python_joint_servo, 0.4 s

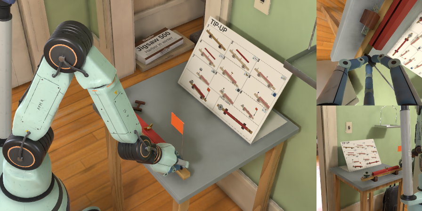R joints 29 8 140 -72 -35 35, 402 -98 78, 64 20 -75, 72 21 67, 12, tips 0 -12 146, 14 7 146, -13 7 147. Torso joints 145. Base. Camera 1 -1025 1274, 24 69 -68, 94 -33 0
arm.servo_j([0.506, 0.147, 2.447, -1.254, -0.613, 0.605])
arm.gripper.move(0.012)
arm.move_thumb(0.000, -0.012, 0.146)
arm.move_index(0.014, 0.007, 0.146)
arm.move_middle(-0.013, 0.007, 0.147)
torso.move(0.145)
base.move(0.000, 0.000, 0.000)

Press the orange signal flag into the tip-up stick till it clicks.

arm.servo_j([0.503, 0.155, 2.447, -1.240, -0.615, 0.591])
arm.gripper.move(0.000)
arm.move_index(0.005, 0.006, 0.142)
arm.move_middle(-0.003, 0.006, 0.142)
